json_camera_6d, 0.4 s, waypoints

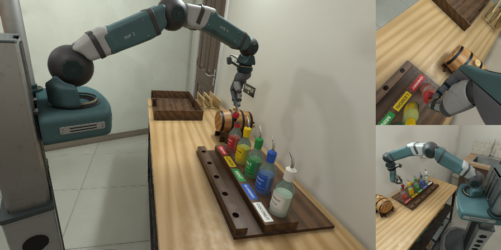R 216 -89 942, 1 97 -23, -16 23 96, 0, tips 16 39 124, 17 56 125, 6 45 62. Base. Camera 540, 8 -92 -39
{"arm": {"position": [0.216, -0.089, 0.942], "rotation": [-0.987, -0.026, -0.161, -0.163, 0.232, 0.959], "gripper": 0.000, "thumb": [0.016, 0.039, 0.124], "index": [0.017, 0.056, 0.125], "middle": [0.006, 0.045, 0.062]}, "base": [0.000, 0.000, 0.000]}

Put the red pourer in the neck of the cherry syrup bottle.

{"arm": {"position": [0.230, -0.092, 0.958], "rotation": [-0.985, -0.021, -0.172, -0.172, 0.232, 0.958], "gripper": 0.000, "thumb": [0.017, 0.049, 0.121], "index": [0.018, 0.048, 0.122], "middle": [0.006, 0.045, 0.062]}, "base": [0.000, 0.000, 0.000]}
